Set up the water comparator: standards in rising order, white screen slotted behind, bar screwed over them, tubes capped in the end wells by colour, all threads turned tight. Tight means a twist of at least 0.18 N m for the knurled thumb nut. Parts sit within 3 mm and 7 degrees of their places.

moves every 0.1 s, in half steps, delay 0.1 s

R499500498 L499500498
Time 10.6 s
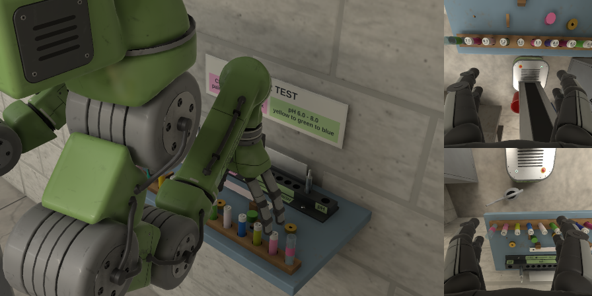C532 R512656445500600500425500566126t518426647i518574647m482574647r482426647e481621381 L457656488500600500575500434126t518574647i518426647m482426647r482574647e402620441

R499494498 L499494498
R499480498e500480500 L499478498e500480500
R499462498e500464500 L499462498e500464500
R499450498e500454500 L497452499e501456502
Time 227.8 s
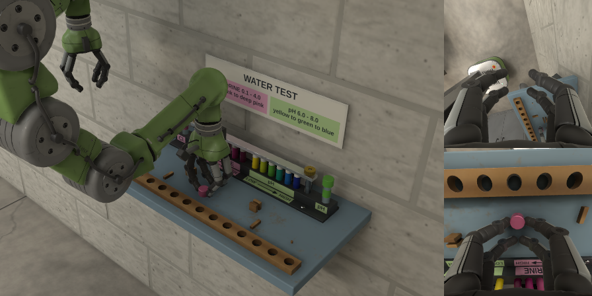C532 R495686502500600500425500566018t519482646i518517646m482506643r482493643e449633440 L415652566500600500587500549034t519525647i518475647m482475647r482525647e372605504

R496478502500498500500
R490468517500488500500
R481468541500474500500
R470466567500460500500
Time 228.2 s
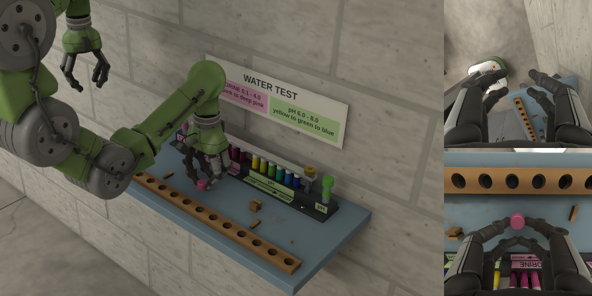C532 R493681506500600500419500559018t519483646i518516646m482506643r482494642e449631444 L415652566500600500587500549034t519525647i518475647m482475647r482525647e372605504

R460462585500450500500
R455456593500444500500
R455454593500442500500
R454452591501440502500
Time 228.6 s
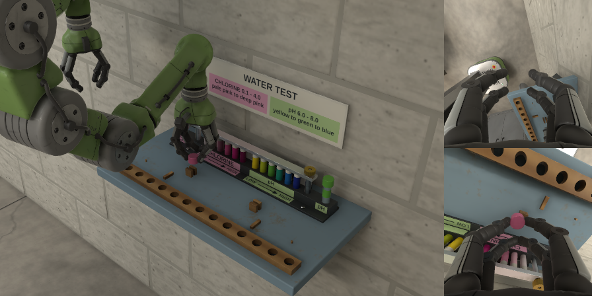C532 R486674522501600499404501529018t519483646i518516646m482506643r482494642e450626453 L415652566500600500587500549034t519525647i518475647m482475647r482525647e372605504

R453452592501440502500
R454454591503442501500
R458456594502442499500
R475468594502448499500
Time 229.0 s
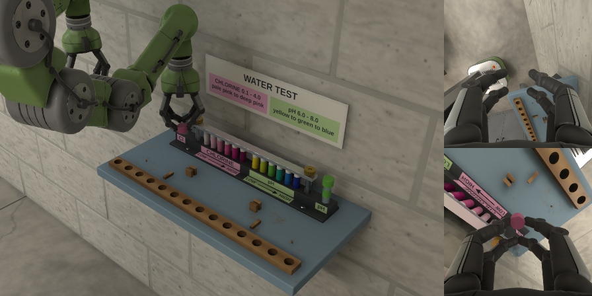C532 R475664544500600499402500481018t519483646i518516646m482506643r482494642e450612473 L415652566500600500587500549034t519525647i518475647m482475647r482525647e372605504

R497484590502458499500
R513500571503474501500
R513510540503486501500
R508512514
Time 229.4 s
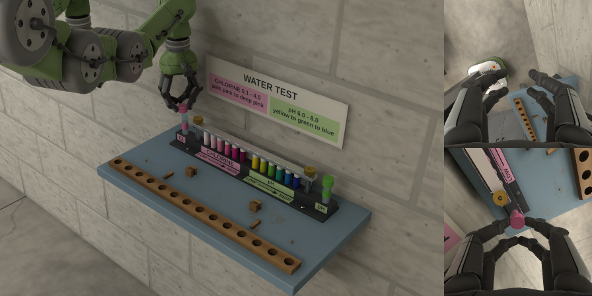C532 R476663560500600499408499460018t519483646i518516646m482506643r482494642e452596486 L415652566500600500587500549034t519525647i518475647m482475647r482525647e372605504

R504506500
hold
hold
hold
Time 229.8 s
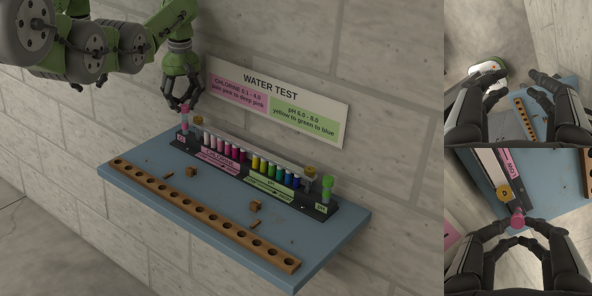C532 R476664561500600500409500460018t519483646i518516646m482506643r482494642e453595487 L415652566500600500587500549034t519525647i518475647m482475647r482525647e371605504

hold
hold
hold
R499498494
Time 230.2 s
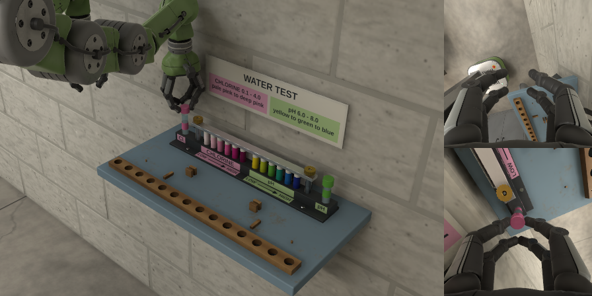C532 R476664561500600500408500460018t519483646i518516646m482506643r482494642e453595487 L415652566500600500587500549034t519525647i518475647m482475647r482525647e371605504

hold
hold
hold
R498500496
R498504494
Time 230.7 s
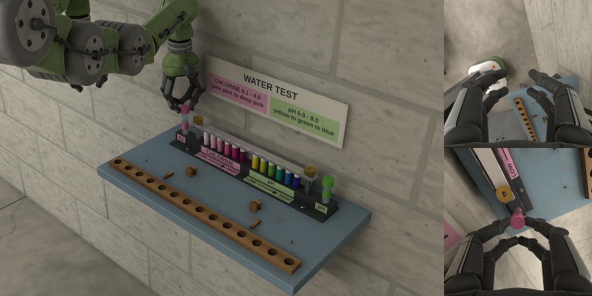C532 R476664560500600500408500460018t519483646i518516646m482506643r482494642e453596487 L415652566500600500587500549034t519525647i518475647m482475647r482525647e371605504

R498510494
R500514496
R500512496
R500508496
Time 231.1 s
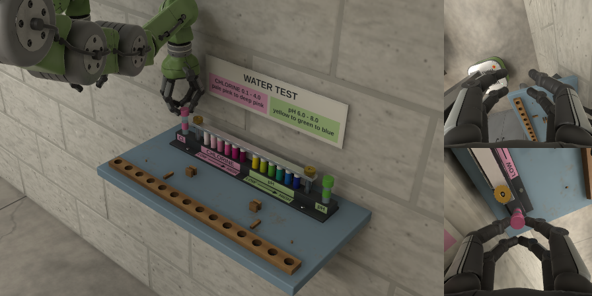C532 R476667560500600500408500460018t519483646i518516646m482506643r482494642e453596487 L415652566500600500587500549034t519525647i518475647m482475647r482525647e372605504

hold
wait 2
Rt500508497i500489496m500495498r500505498
Rt500501500i500499500m500499500r500501500
Rt500499500i500501500m500501500r500499500
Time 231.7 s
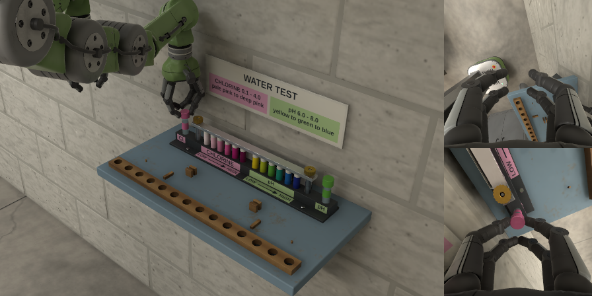C532 R476668560500600500408500460019t519482646i518517647m482506643r482494643e453596487 L415652566500600500587500549034t519525647i518475647m482475647r482525647e371605504

Rt500498500i500501500m500502500r500498500
Rt500498500i500501500m500502500r500498500
R498496496t500498500i500502500m500503500r500497500
R500490496t500497500i500503500m500503500r500497500
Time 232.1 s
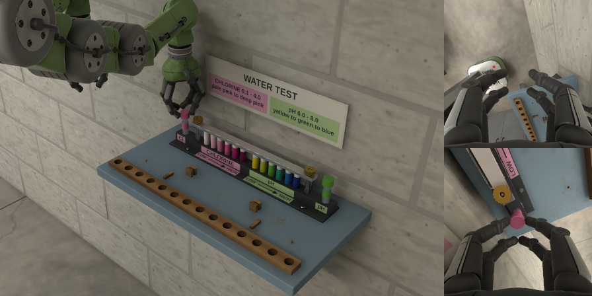C532 R476668560500600500408500460023t519480647i518519647m482508643r482492643e453596487 L415652566500600500587500549034t519525647i518475647m482475647r482525647e371605504

R500484496t500498500m500507501r500493501
R500478496t500500499m500509502r500491502
R498476496t500501500m500509503r500491503
R500484496m500507502r500493502
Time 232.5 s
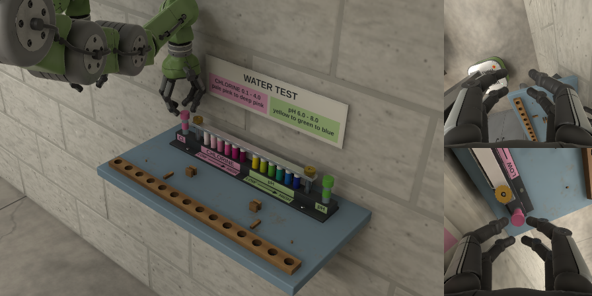C532 R476665560500600500408500460028t519478646i518522647m482516645r482484644e453596487 L415652566500600500587500549034t519525647i518475647m482475647r482525647e371605504

hold
Rr500498501
hold
Rt500503500i500496500m500498501r500501501
R498498496t500505500i500494499m500496500r500505500
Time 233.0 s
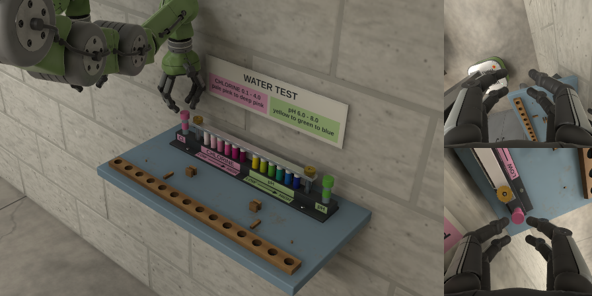C532 R476664560500600500408500460027t519479647i518522647m482521646r482479647e453596487 L415652566500600500587500549034t519525647i518475647m482475647r482525647e371605504

R498500496t500505500i500494500
Rt500505500i500494500m500495500r500506500
Rt500505500i500495500m500495500r500505500
Rt500505500i500494500r500505500
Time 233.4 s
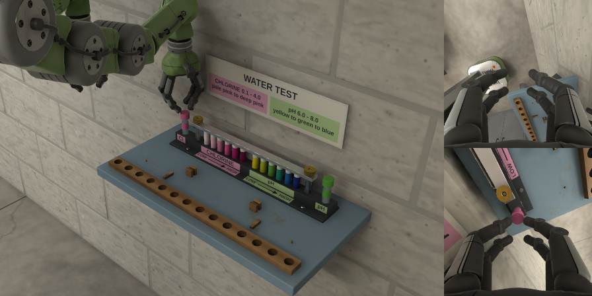C532 R476664560500600500408500460014t519485647i518515647m482516646r482484647e453596487 L415652566500600500587500549034t519525647i518475647m482475647r482525647e372605504

Rt500505500i500494500m500495500r500505500
Rt500505500i500495500m500495500r500505500
Rt500505500i500494500m500495500r500505500
Rt500505500i500495500m500495500r500505500
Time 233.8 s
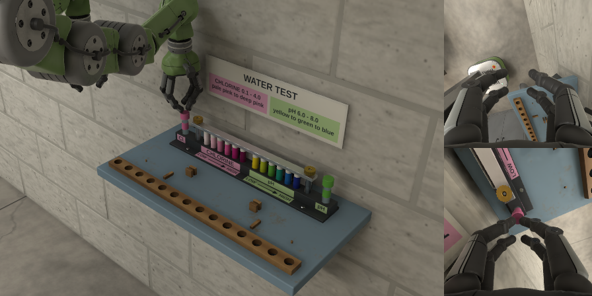C532 R476664560500600500408500460001t519491647i518509647m482511647r482490647e453596487 L415652566500600500587500549034t519525647i518475647m482475647r482525647e371605504

Rm500495500r500505500
R500502496t500501500i500497499m500499500r500502500
R500508496t500505498i500492497m500494498r500506498
R499516494i500492497r500506497
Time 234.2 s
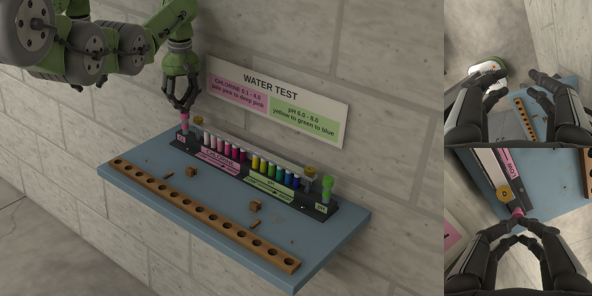C532 R476664561500600500408500460000t519493647i518506647m482508647r482493647e453595487 L415652566500600500587500549034t519525647i518475647m482475647r482525647e371605504

R499526494t500511495i500485493m500487494r500513493
R499534492t500522487i500470481m500472482r500529481
R498542490t499532479i500458467m500459468r500541468
R498542490t499532478i500457466m500459467r500541467
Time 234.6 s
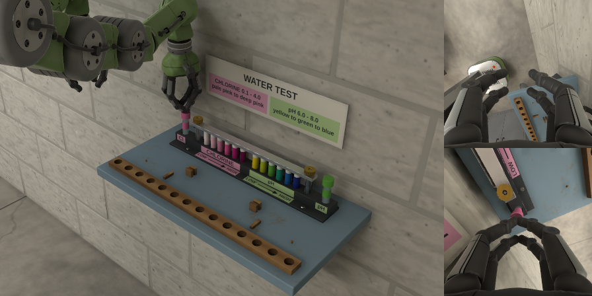C532 R476665561501600501408501460000t519495646i518504646m482505646r482496646e453593488 L414652566500600500587500549034t519525647i518475647m482475647r482525647e372605504

R498538490i500458467
R499526487
R499512487
R500498489
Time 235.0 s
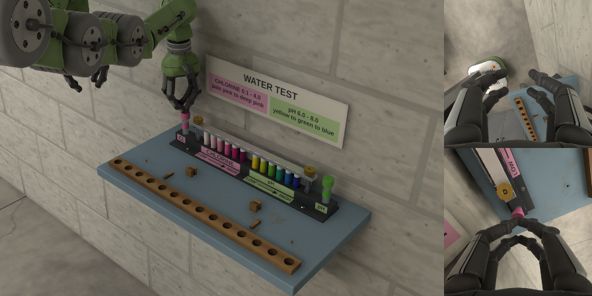C532 R476665561501600500408501460000t519496645i518504645m482505645r482496645e453594488 L414652566500600500587500549034t519525647i518475647m482475647r482525647e372605504

R499488492t500530479
R499484494
hold
hold
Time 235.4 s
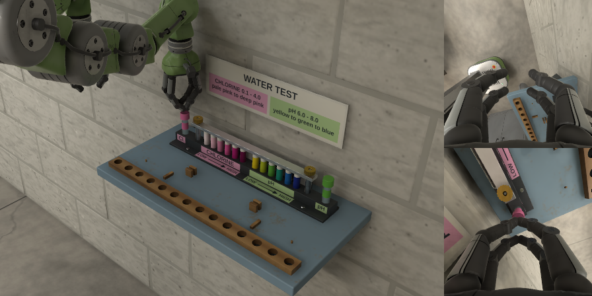C532 R477663561500600500408500460000t519496646i518505646m482505645r482496645e453596487 L415652566500600500587500549034t519525647i518475647m482475647r482525647e371605504

hold
hold
hold
hold
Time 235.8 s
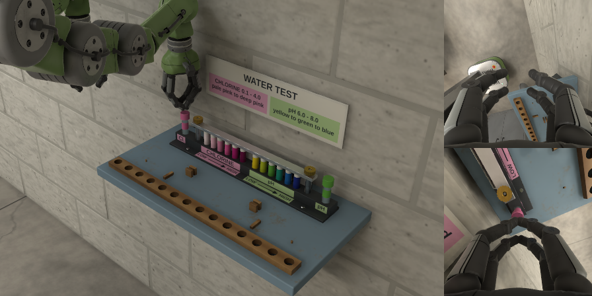C532 R476663560500600500408500460000t519496646i518505646m482505645r482496645e453596487 L415652566500600500587500549034t519525647i518475647m482475647r482525647e372605504

R498478494t500526483i500463472m500464473r500535473
R496458491t500507493i500484489m500485489r500514489
R484448478t500485500i500513500m500512500r500486500
R468452461500504500500t500477501i500525502m500523502r500475502
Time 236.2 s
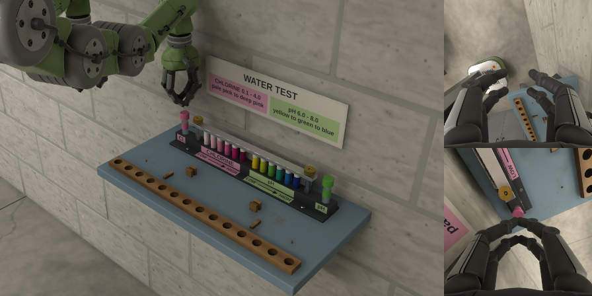C532 R476658560500600500408500460000t519493645i518504645m482506645r482495645e452597485 L415652566500600500587500549034t519525647i518475647m482475647r482525647e371605504

R450460439500506500500m500523503r500477503
R439470424498508501500i500516502m500515502
R432476418498508501500t500497500i500505500m500505500r500495500
R434476422498508501500r500499500
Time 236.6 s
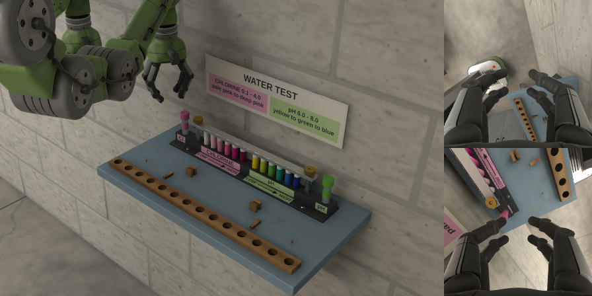C532 R465650547500600501407501464039t519472647i518528647m482527647r482472647e444608473 L415652566500600499587500549034t519525647i518475647m482475647r482525647e372605504

R447482438t500501500
R464488457496504502500i500499500r500501500
R481494476m500499500
hold
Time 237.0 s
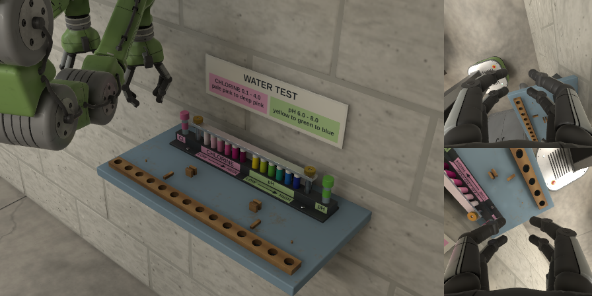C532 R455647536500600501405500468038t519473646i518527647m482528647r482472647e440611465 L415652566500600500587500549034t519525647i518475647m482475647r482525647e372605504

Rt500501500i500499500r500501500
Rm500499500
hold
hold
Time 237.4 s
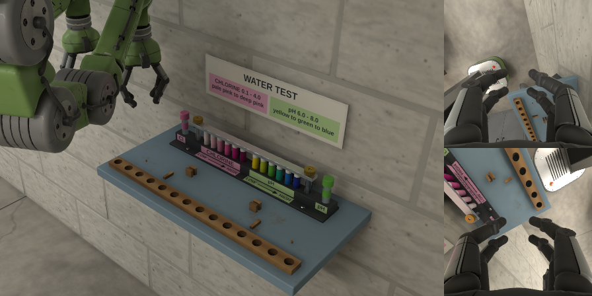C532 R455647536500600500405500468037t519474646i518527647m482527647r482473647e440610465 L415652566500600500587500549034t519525647i518475647m482475647r482525647e372605504

hold
hold
hold
hold
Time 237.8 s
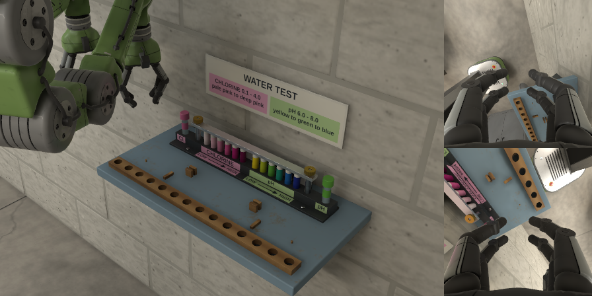C532 R455647536500600500405500468036t519474646i518526647m482526647r482473647e440610465 L415652566500600500587500549034t519525647i518475647m482475647r482525647e372605504

hold
hold
hold
hold
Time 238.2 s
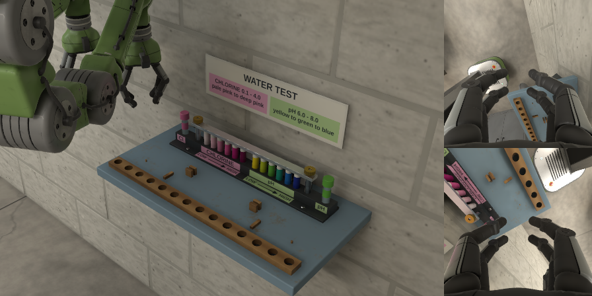C532 R455647536500600500405500468036t519474646i518526647m482526647r482473647e440610465 L415652566500600500587500549034t519525647i518475647m482475647r482525647e372605504

hold
hold
hold
hold
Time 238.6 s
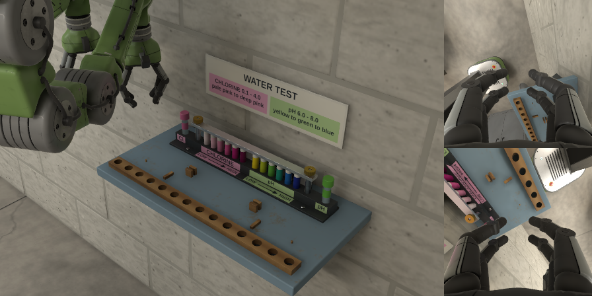C532 R455647536500600500405500468036t519474646i518526647m482526647r482473647e440610465 L415652566500600500587500549034t519525647i518475647m482475647r482525647e372605504

done
